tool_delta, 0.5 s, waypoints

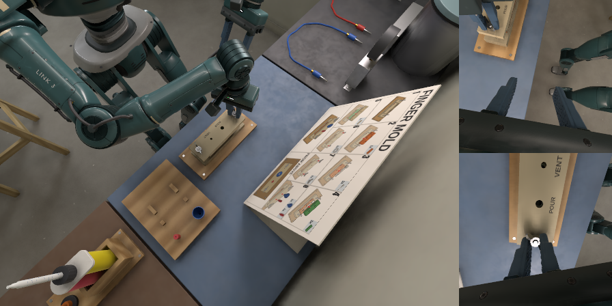R 3 583 335, 0 100 1, -92 -1 40, 14. L -3 522 500, -33 87 -37, -74 0 67, 56. Base. Camera 672, -2 94 34, 100 2 0

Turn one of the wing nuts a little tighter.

R500500500500500497532 L500500499500499501500 B500500500
